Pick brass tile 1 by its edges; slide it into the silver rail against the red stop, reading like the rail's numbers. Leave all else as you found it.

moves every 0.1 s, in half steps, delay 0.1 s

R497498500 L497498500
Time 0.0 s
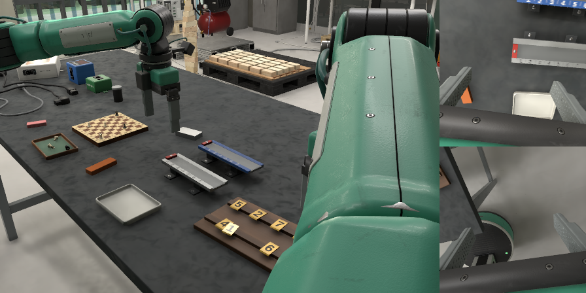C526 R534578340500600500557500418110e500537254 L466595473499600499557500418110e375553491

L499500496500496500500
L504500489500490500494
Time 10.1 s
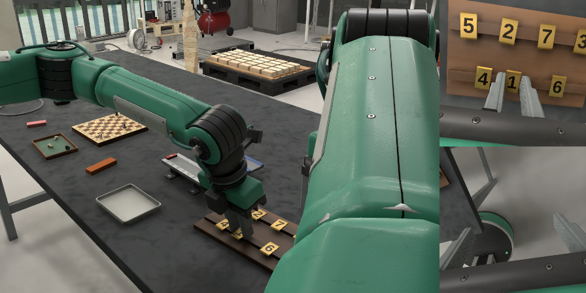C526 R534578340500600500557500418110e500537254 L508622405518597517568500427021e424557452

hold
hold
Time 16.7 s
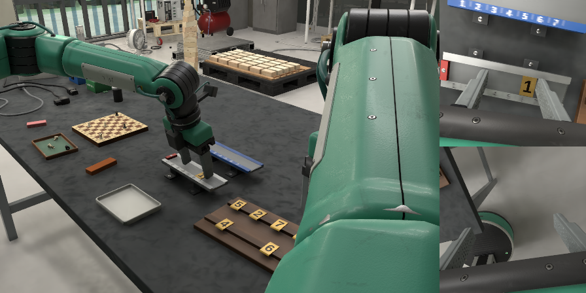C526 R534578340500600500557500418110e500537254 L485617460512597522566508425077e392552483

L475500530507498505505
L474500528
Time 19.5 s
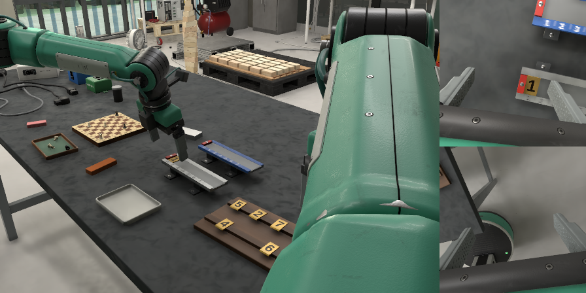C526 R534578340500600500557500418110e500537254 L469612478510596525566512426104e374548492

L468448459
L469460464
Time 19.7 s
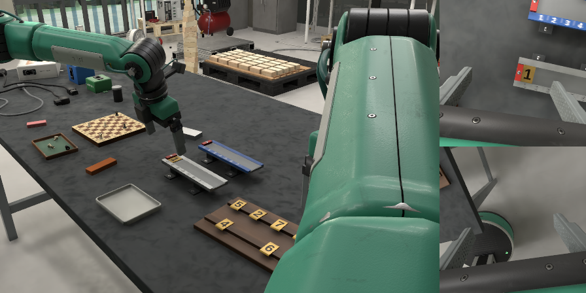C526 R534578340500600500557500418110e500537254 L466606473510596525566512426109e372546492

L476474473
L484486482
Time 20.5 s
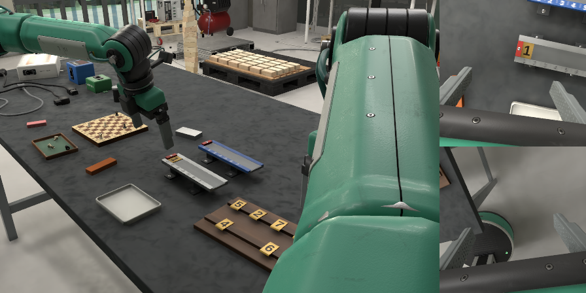C526 R534578340500600500557500418110e500537254 L462601468510596525566512426109e371544493

hold
hold
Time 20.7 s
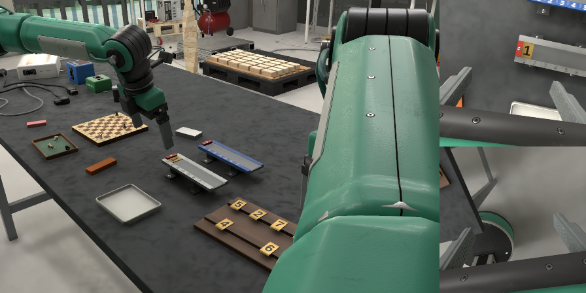C526 R534578340500600500557500418110e500537254 L462601468510596525566512426109e371544493

hold
hold
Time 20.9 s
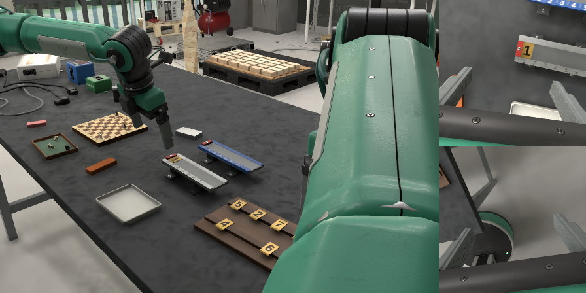C526 R534578340500600500557500418110e500537254 L462601468510596525566512426109e371544493

done
